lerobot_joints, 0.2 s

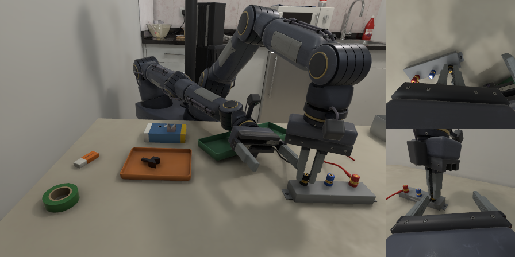R joints -68 109 33 2 64 -15 65, 411 594 58, 56 82 -10, 82 -54 19, 110. L joints 42 32 -10 51 -8 82 -36, 393 652 48, 0 0 -100, 24 -97 0, 13. Torso joints 299. Camera 852 707 340, -71 -55 -44, -62 79 2
{"right_j1.pos": -68.0, "right_j2.pos": 108.8, "right_j3.pos": 33.5, "right_j4.pos": 1.8, "right_j5.pos": 64.0, "right_j6.pos": -15.2, "right_j7.pos": 64.9, "right_grip.pos": 100, "left_j1.pos": 42.0, "left_j2.pos": 32.2, "left_j3.pos": -10.3, "left_j4.pos": 50.9, "left_j5.pos": -7.6, "left_j6.pos": 81.8, "left_j7.pos": -35.9, "left_grip.pos": 11, "t1.pos": 299.4}

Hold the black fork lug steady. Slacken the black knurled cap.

{"right_j1.pos": -68.3, "right_j2.pos": 109.4, "right_j3.pos": 34.6, "right_j4.pos": 0.8, "right_j5.pos": 65.1, "right_j6.pos": -15.2, "right_j7.pos": 62.2, "right_grip.pos": 100, "left_j1.pos": 40.6, "left_j2.pos": 32.7, "left_j3.pos": -13.5, "left_j4.pos": 50.1, "left_j5.pos": -5.4, "left_j6.pos": 82.3, "left_j7.pos": -18.6, "left_grip.pos": 0, "t1.pos": 299.2}
